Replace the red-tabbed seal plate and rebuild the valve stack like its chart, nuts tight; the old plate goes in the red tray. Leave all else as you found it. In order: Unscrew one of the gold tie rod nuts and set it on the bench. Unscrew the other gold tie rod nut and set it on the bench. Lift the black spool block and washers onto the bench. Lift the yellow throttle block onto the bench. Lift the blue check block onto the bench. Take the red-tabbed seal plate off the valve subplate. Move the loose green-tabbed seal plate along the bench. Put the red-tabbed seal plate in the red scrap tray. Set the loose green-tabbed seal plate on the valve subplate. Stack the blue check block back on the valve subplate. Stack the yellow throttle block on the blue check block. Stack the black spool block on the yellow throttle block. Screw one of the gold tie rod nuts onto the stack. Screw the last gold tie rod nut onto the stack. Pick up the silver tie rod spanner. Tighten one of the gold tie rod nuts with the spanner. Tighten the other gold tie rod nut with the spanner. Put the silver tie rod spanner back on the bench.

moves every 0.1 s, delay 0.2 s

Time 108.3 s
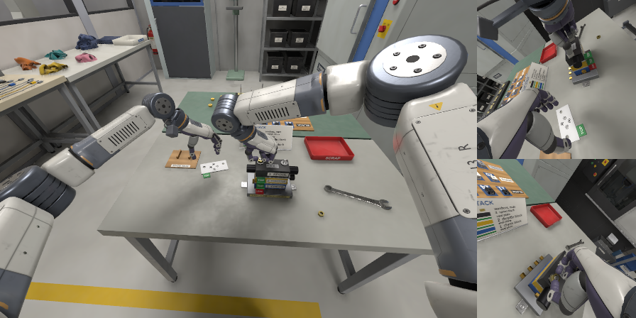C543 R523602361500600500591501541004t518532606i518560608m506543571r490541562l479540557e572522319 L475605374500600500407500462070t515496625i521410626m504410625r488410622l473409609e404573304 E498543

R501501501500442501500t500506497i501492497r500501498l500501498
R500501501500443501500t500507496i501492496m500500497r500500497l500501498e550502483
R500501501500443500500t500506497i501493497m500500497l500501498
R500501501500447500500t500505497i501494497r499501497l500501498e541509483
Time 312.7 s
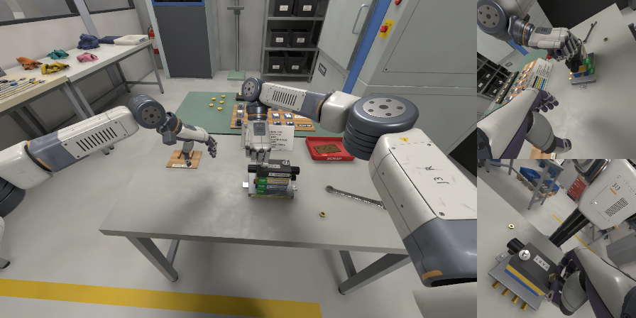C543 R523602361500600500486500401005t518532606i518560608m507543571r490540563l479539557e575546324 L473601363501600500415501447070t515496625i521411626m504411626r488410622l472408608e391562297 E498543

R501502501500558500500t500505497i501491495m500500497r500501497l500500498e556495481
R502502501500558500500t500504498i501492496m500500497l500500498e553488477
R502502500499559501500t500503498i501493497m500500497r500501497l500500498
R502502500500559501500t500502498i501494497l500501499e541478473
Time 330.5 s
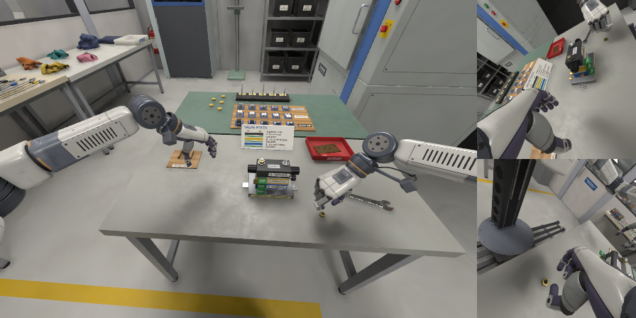C543 R573622330499600499408499460016t517525607i518569608m506543574r490540566l479539559e636548281 L473601363500600500415500447070t515496625i521411626m504411626r488410622l472408608e391562297 E498543

hold
hold
hold
R500508500500499499500
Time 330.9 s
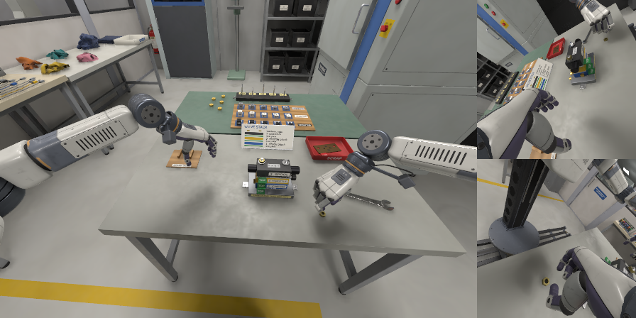C543 R573622330499600500411499454016t517525607i518569608m506543574r490540566l479539559e636547282 L473600363500600500415501447070t515496625i521411626m504411626r488410622l472408608e391562297 E498543

R499514500499498499500
R499516500499497500500
R499513500500498500500
R500512499
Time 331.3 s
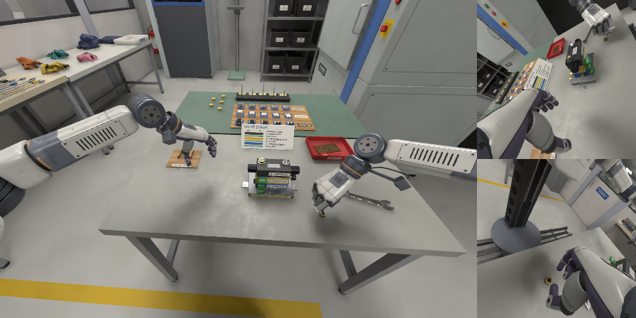C543 R573625330500600499412500453016t517525607i518569608m506543574r490540566l479539559e635548283 L473600363500600500415501447070t515496625i521411626m504411626r488410622l472408608e391562297 E498543

R500512499i499499500
R500511500
R500509501t500501500
R500506500t500504499i500496499m500500499r500500499
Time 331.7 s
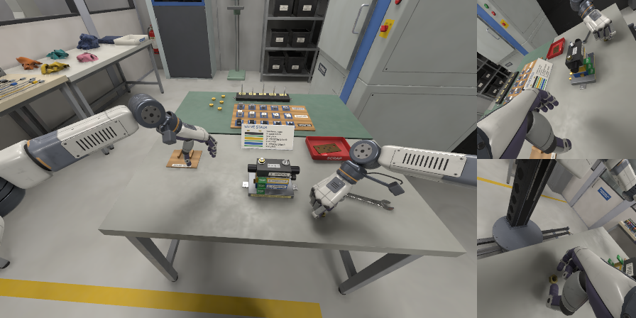C543 R573631330500600499413500451016t517525607i517569608m506543574r490540566l479539559e634550285 L473600363500600500415501447070t515496625i521411626m504411626r488410622l472408608e391562297 E498543

R500503500t500502500i500499500m500501500r500501500
Rt500505499i501495498m500500499r500500499l500500499
R500500500t500499500i500499500m500500501r500500501l500500501
Rt500503499i501495498m500500499r500500499l500500499
Rt500502501i500496501m500500501r500500501l500500501
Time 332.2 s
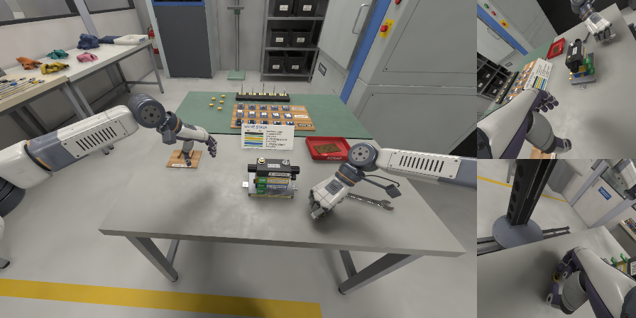C543 R573633330500600500413500451010t517529606i518565607m506543574r490540565l478539559e634551286 L473600363500600500415501447070t515496625i521411626m504411626r488410622l472408608e391562297 E498543

hold
Rt500503501i500497501
Rt500503500
Rt501507496i501492496m500501499r500500498l501500499
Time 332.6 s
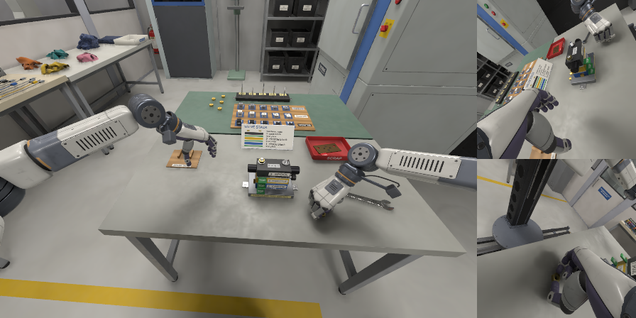C543 R573633330500600500413500452006t517531607i518562608m506543574r490540566l478539560e634551286 L473600363500600500415501447070t515496625i521411626m504411626r488410622l472408608e391562297 E498543

Rt502514492i503485491m500500497r500500497l501500497
Rt502515491i503483490
Rt502513493i503486492m500500497r500500497l501500497
Rt501513493i502486493m500500497r500500497l501500497
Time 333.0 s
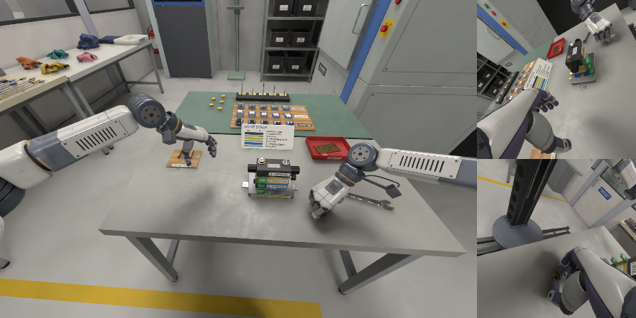C543 R573633330500600500413500452004t518533606i519560608m506543572r490540564l479539557e634551286 L473600363500600500415501447070t515496625i521411626m504411626r488410622l472408608e391562297 E498543

Rt501511495i500488494m500500497
R500499500t501509496i500490495m500500497r500500497l500500498
R500497500t501508496i501492495m500500497r500500497l500500498
R500494500t500506497i500494497m500500497l500500498
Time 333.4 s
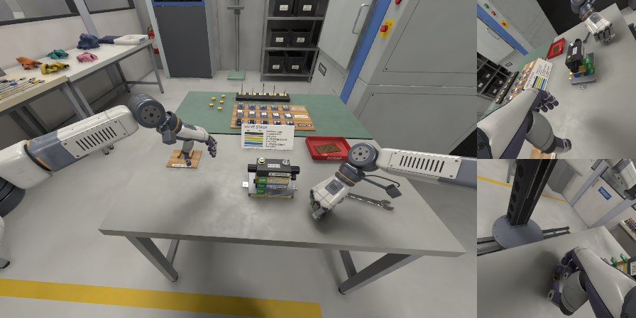C543 R573633330500600500413500452004t518532607i519560608m506543568r490540561l479539554e634551286 L473600363500600500415501447070t515496625i521411626m504411626r488410622l472408608e391562297 E498543

R500491500t500505497i500495497m500500497r500501498l500501498
R500489500t500504498i501496498
R500488500t500503498m500501498e500492499
R500492500i501496498m500501500r499502499l500501500e499494501
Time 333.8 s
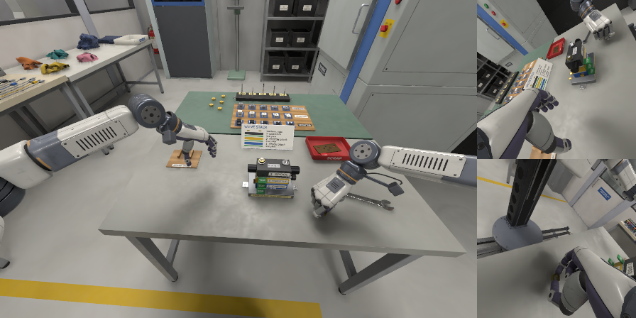C543 R573629330500600500413500451004t518532607i518560608m506543565r491540558l479540552e634550284 L473600363500600500415501447070t515496625i521411626m504411626r488410622l472408608e391562297 E498543

Rr499502500e500498500
Rt500502498m500500501
Ri500497498m500500501r500500501l500500501
R500498500m500500501
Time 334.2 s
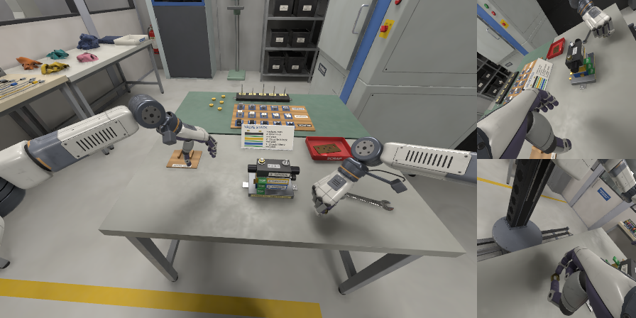C543 R573628330500600500413500451005t518532607i518560608m506544564r490542557l478541552e634548284 L473601363500600500415501447070t515496625i521411626m504411626r488410622l472408608e391562297 E498543

R500486500
R500473501t500503498i501495498
R498461502t500504498m500500499r500501499l501500499
R496454503i501494497m500501498r500501498
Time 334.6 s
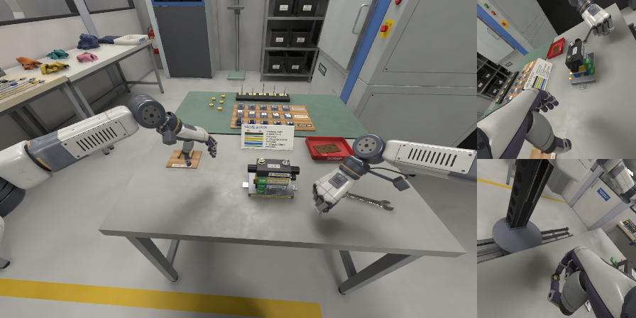C543 R573624330500600500413500452005t518532606i518560608m506544565r490542558l478541553e635548284 L473601363500600500415501447070t515496625i521411626m504411626r488410622l472408608e391562297 E498543

R493451507500498500500l500501499e496483503
R489453511500496500500l500501499e490480512
R484461517499490500500i501495498
R480470520499483500500
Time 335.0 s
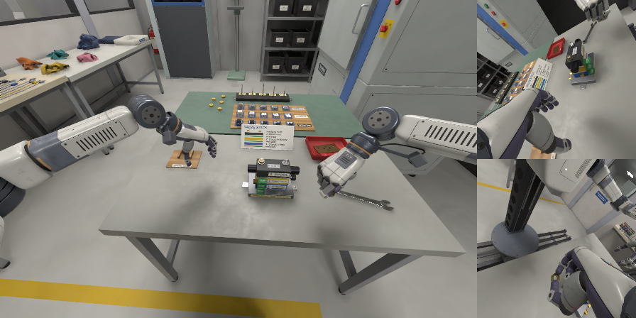C543 R570602333500600500414500449005t518532607i518560608m506545563r490543557l478542552e634541284 L473601363500600500415501447070t515496625i521411626m504411626r488410622l472408608e391562297 E498543

R477483523500474500500
R475492525500466500500e456491547
R474498527500461500500e447493549
R473500527500458500500t500503498e443497545
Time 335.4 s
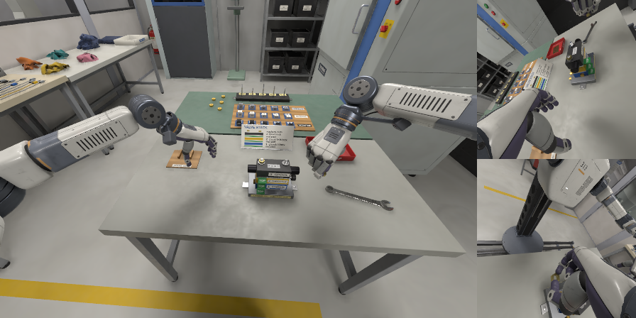C543 R561594342500600500437500422005t518532607i518560608m506545563r490543557l478542551e620536300 L473601363500600500415500447070t515496625i521411626m504411626r488410622l472408608e391562297 E498543

R473501526500458500500e442501539
R474502525500458500500m500500501e442503533
R477504523500463500500i501496498r500500501l500499501e448503524
R481506519500469500500t499503499
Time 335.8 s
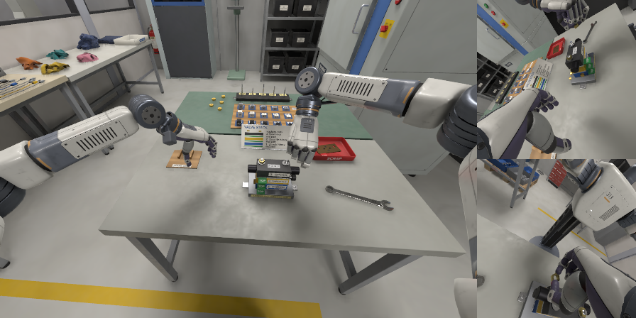C543 R550594353500600499494499400005t518532607i518560608m506545564r490543557l478542551e595536317 L473601363500600500415500447070t515496625i521411626m504411626r488410622l472408608e391562297 E498543

R487508513501478499500
R492508508501486500500m500499501
R497507504t500503498
R500506502
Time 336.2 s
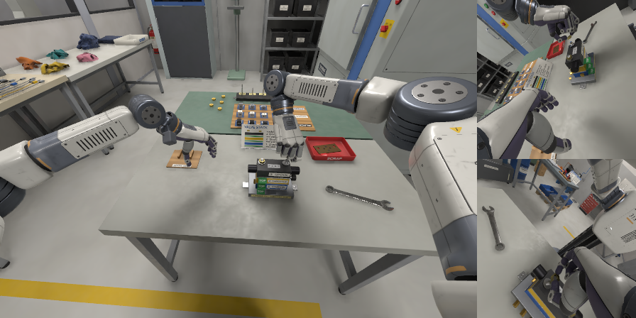C543 R543597359500600499528499404005t517532607i519560608m506545565r490543558l478541552e582538322 L473601363500600500415501447070t515496625i521411626m504411626r488410622l472408608e391562297 E498543

hold
Rt500502498r500499501l501500501
hold
hold
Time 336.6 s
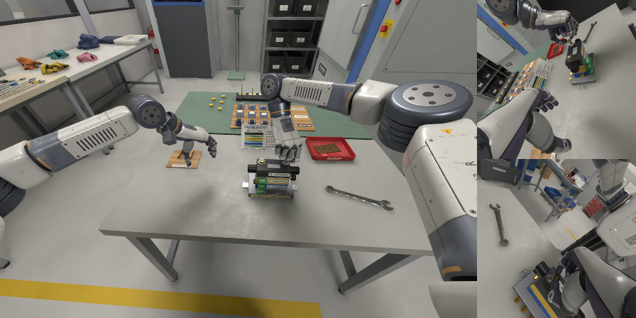C543 R543598360500600499529499404005t517532607i519560608m506544565r490543558l478541552e581539322 L473601363500600500415501447070t515496625i521411626m504411626r488410622l472408608e391562297 E498543

R500503498
R499505497
R500505497
R501503499
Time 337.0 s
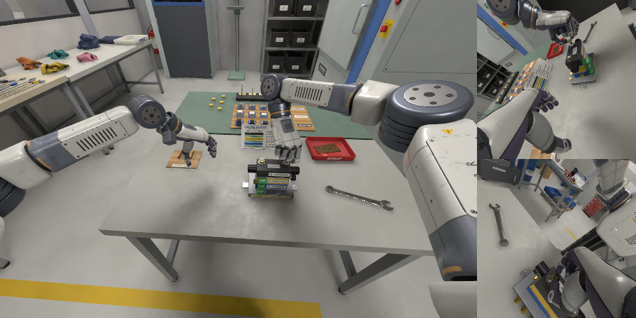C543 R543599359500600500529500404005t517532607i519560608m506544565r490542559l479541553e582539322 L473601363500600500415501447070t515496625i521411626m504411626r488410622l472408608e391562297 E498543

R501503500t500503499r500500499
R500503501t501503499i501495498m500500499r500501499l500500499
Ri501494497r500501498l500501499
R499503500t501504498m500501498l500501498
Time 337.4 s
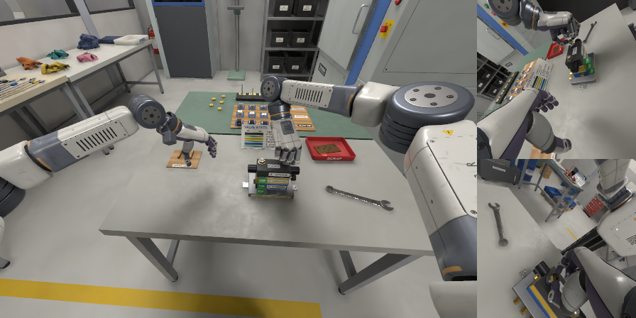C543 R543600359500600500529500404005t517533606i519560608m506544565r490542558l479541553e582540322 L473601363500600500415501447070t515496625i521411626m504411626r488410622l472408608e391562297 E498543

R499501499t500504498i500495497
Rt500503498i500496498
R500500499
R501501499m500500501r500500501l500499501
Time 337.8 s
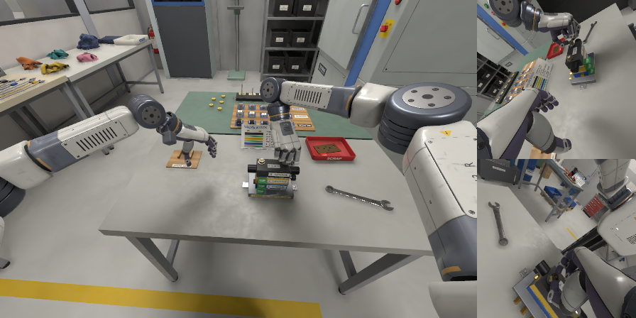C543 R543600359500600499529500404005t518532607i518560608m506545563r490543557l478542551e582540322 L473601363500600500415501447070t515496625i521411626m504411626r488410622l472408608e391562297 E498543

Ri500497498
R501501500m500499502l500499502
R500501500t500502498r500499501
R500502500t500503498l501500501
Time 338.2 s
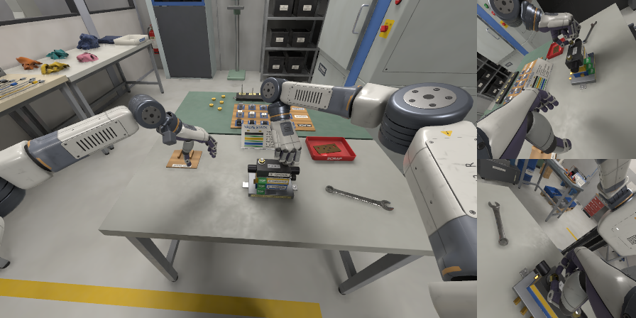C543 R543601359500600499529500404005t518532607i518560608m506545564r490543558l478541552e582540322 L473601363500600500415501447070t515496625i521411626m504411626r488410622l472408608e391562297 E498543

Ri501496498
R500502499t500504498m500500499r499501499l501501499
Rt500505497i501495498m500501499
Rm500501498r500501498l500501498
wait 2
R501499499
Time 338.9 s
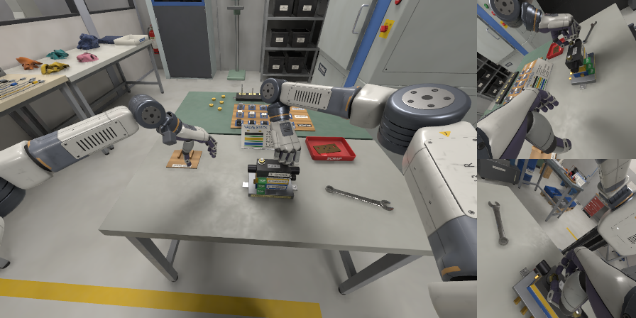C543 R543601359500600500529500404005t518532607i518560607m506545563r490543556l478542551e582540322 L473601363500600500415501447070t515496625i521411626m504411626r488410622l472408608e391562297 E498543

R501497499
R500494499
R500492499t499502500i499504502m500499511r500498510l501497509e499493499
Rt500499501
Ri499504502m500499509r500498508
